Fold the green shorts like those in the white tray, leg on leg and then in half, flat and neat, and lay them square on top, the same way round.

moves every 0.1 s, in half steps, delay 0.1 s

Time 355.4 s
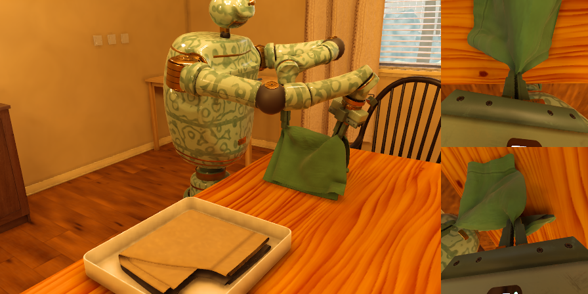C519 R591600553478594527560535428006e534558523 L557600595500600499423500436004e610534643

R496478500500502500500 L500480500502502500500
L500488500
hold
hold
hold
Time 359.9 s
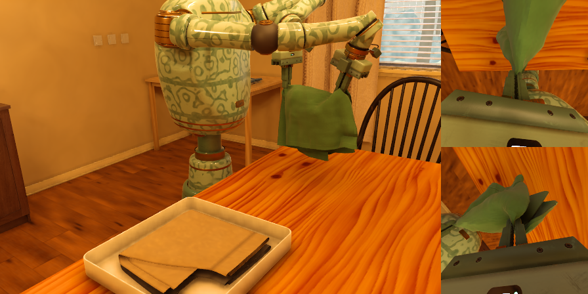C519 R591563553478594527559535427006e531516535 L557563595500600500422500437004e596479648

hold
hold
hold
hold
hold
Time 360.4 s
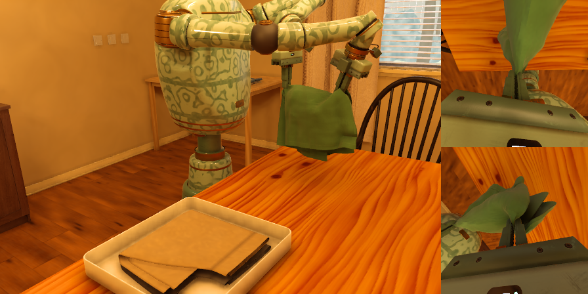C519 R591563553478594527559535427006e531516535 L557563595500600500422500437004e596479648

hold
hold
hold
hold
hold
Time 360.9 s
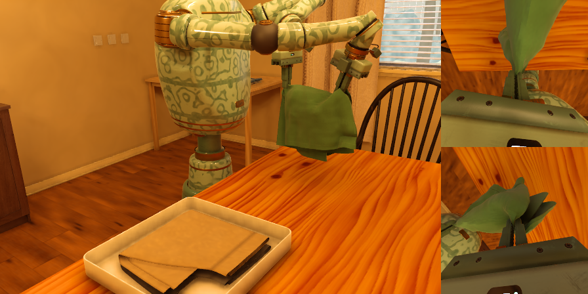C519 R591563553478594527559535427006e531516535 L557563595500600500422500437004e596479648

hold
hold
hold
hold
hold
